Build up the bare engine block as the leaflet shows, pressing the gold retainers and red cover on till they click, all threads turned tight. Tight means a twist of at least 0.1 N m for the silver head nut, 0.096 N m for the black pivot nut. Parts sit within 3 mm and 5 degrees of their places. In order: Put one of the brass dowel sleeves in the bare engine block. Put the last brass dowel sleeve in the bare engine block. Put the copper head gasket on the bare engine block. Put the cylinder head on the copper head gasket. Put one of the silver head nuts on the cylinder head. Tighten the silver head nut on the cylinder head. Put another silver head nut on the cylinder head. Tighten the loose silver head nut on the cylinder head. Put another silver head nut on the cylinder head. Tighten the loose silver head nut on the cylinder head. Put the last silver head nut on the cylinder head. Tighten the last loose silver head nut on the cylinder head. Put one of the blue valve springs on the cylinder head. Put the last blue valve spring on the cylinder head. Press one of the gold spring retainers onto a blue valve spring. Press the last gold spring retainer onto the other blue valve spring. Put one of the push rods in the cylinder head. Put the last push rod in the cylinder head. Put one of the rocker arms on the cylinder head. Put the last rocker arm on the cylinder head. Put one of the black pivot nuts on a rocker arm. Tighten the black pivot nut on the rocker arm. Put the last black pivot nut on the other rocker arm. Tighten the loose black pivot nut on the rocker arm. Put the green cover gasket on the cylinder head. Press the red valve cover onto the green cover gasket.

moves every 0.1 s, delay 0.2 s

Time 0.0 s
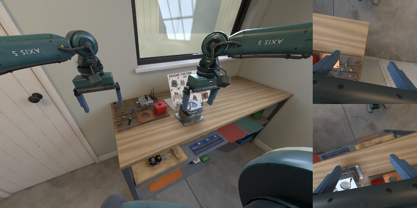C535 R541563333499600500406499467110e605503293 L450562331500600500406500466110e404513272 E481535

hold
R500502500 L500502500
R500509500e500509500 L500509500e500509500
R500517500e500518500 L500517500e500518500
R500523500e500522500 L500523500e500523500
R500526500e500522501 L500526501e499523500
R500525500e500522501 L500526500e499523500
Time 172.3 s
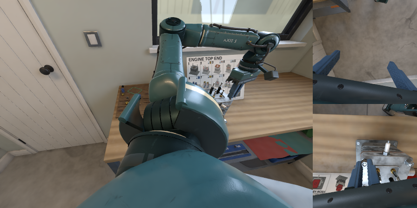C540 R588573349499600501408500460013e514513357 L386560239500600500479500402110e412511170 E423540

hold
hold
R501500499
R501500499500500500481
hold
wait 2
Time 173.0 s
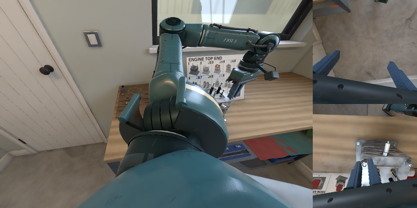C540 R588573348499600501408500460012e514513357 L386560239500600500479500402110e412511170 E423540

R500500499500507500500
R500501499500527500500
R499501499500546500500
R499501500500554501500
R499501500500555501500
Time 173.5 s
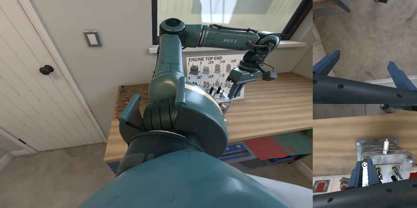C540 R588573348499600501401500486012e514515358 L386560239500600500479500402110e412511170 E423540

R499501500500554501500
R499501500500555501500
R498501500500555501500
R498501500500554501500e500503501
R498501500500555501500
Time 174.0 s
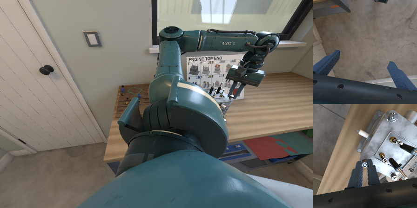C540 R588573348500600501437499578012e514520360 L386560239500600500479500402110e411511170 E423540

R498501500500555501500
R498501501501554501500
R498501501501555501500
R498501501501554501500
R498502501501555501500
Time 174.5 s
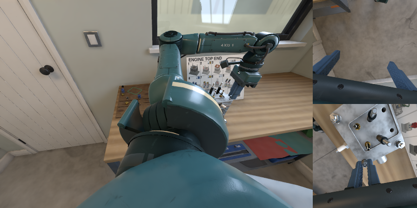C540 R588573348500600501534499594012e514523360 L386560239500600500479500402110e411511170 E423540

R498502502501555501500
R498502502501555501500e500500500
R498502502501554501500
R498502502501555501500
R498502502500555501500
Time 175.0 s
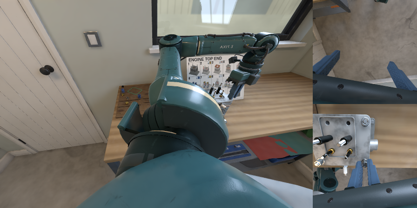C540 R588574348500600501598500519012e514525361 L386560239500600500479500402110e411511170 E423540

R498502502501555501500
R498502502501555501500
R499502502500548501510
R499502502500530501507
R499501501500512500500
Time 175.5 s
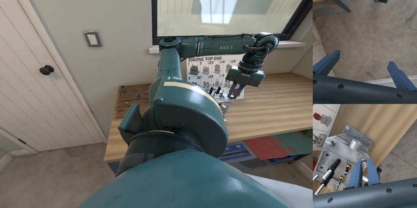C540 R588574348499600501562501421016e515527361 L386560239500600500479500402110e412511170 E423540

R500499500500503500500
hold
hold
hold
hold
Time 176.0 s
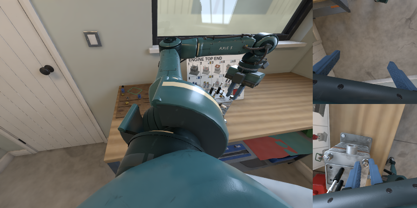C540 R588574348499600501553501415019e515527361 L386560239500600500479500402110e412511170 E423540

R500500500501477500500
R500500500501454500500
R500500500500446500500e499495499
R500500500500445499500
R500500500500444499500
R500500500500445500500
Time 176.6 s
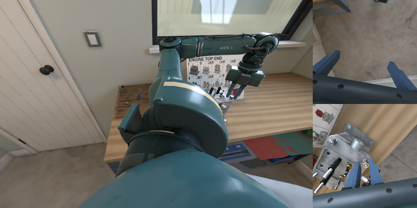C540 R588574348499600501594501465019e514525361 L386560239500600500479500402110e412511170 E423540

R500500500500445500500
R500500500500445500500
R500500500500445500500
R500500500500445500500
R500500500500445500500e500492498
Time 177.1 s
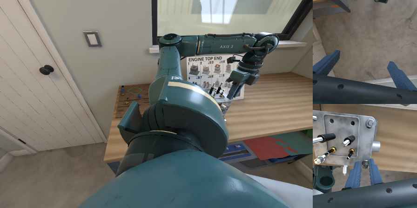C540 R588574348499600501577500563019e514524360 L386560239500600500479500402110e412511170 E423540

R500500500500445500500
R500499500501445500500
R501499499500445499500
R500500499500445499500
R499500500500445500500
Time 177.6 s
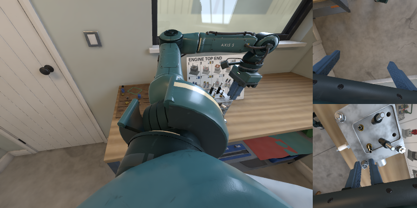C540 R588574348499600502484498599019e514520360 L386560239500600500479500402110e412511170 E423540

R500500500500445500500
R501500500500445499500
R500500500500445500500
R500500500500448500500
R500500500500468500500
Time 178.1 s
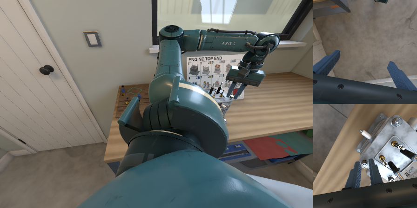C540 R588574348499600502407499536019e514517359 L386560239500600500479500402110e412511170 E423540

R500500500500489500500
hold
R500500500500501499490
hold
R500500500500500500500
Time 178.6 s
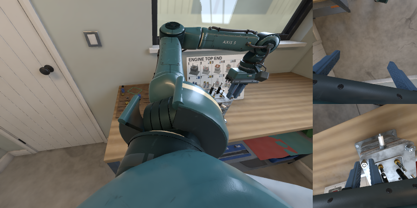C540 R588574348499600501400499497019e514516358 L386560239500600500479500402110e412511170 E423540

hold
R499500500500504501500
R499500500500523501500
R499500500500543501500
R499500500500552500500
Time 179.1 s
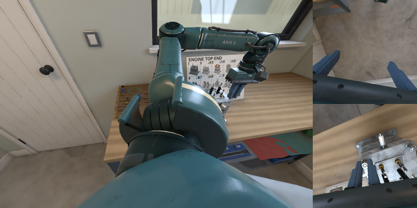C540 R588574348499600501401499512012e514517358 L386560239500600500479500402110e411511170 E423540

R499500500500555501500
R499500500500554501500e501504501
R499500500500554501500
R498500501500554501500
R498500501500555501500
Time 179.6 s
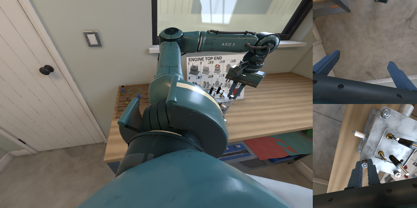C540 R588574348499600501458498591012e514520360 L386560239500600500479500402110e411511170 E423540

R498500501500554501500
R498500501500554501500
R498500501500554501500
R498500501500555501500
R498500501500554500500e500500500
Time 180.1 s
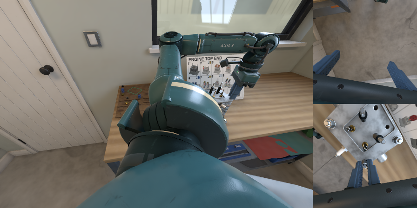C540 R588574348499600501556500583012e514523360 L386560239500600500479500402110e411511170 E423540

R498500501500554500500
R498500501501554501500
R498500501501554501500
R498500501500554501500
R498500501500554501500
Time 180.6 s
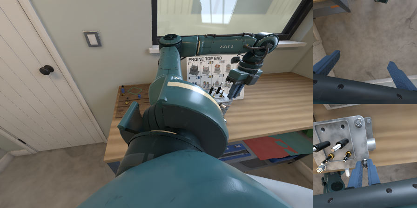C540 R588574348499600501600501504012e514525361 L386560239500600500479500402110e411511170 E423540

R498500501500554500500
R498500501500550500510
R498500501501534501507
R499500501500515501500
R501500500500505500500
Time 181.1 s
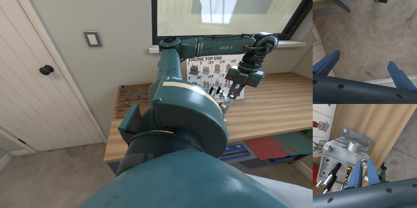C540 R588574348499600501560501420018e514527361 L386560239500600500479500402110e411511170 E423540

hold
hold
hold
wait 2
R500500500500476500500e499495499
R500500500500453500500
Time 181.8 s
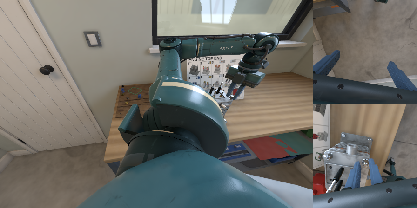C540 R588574348499600502554502416019e515527361 L386560239500600500479500402110e412511170 E423540

R499500500500446500500
R500500500500445499500
R500500500500445499500
R500500500500445500500
R500500500500445500500
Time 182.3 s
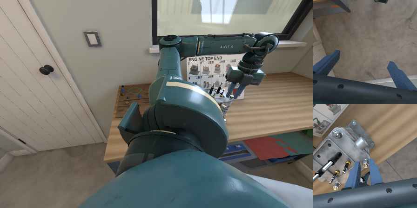C540 R588574348499600501599501487019e514525361 L386560239500600500479500402110e412511170 E423540

R500500500500445500500
R500500500500445500500
R500500500500444500500
R500500500500444500500
R500500500500445500500e501492498
